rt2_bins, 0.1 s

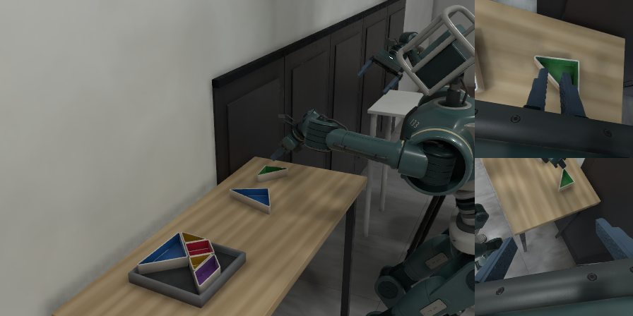R 315 -380 322, 51 54 -67, 86 -36 36, 110. L 595 -88 104, 67 -6 -74, -8 -100 1, 18. Base. Camera 13 1578 841, 37 -84 -39, -92 -39 -3

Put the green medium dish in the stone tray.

0 128 128 128 128 128 128 0 129 115 125 128 127 133 214 128 128 128
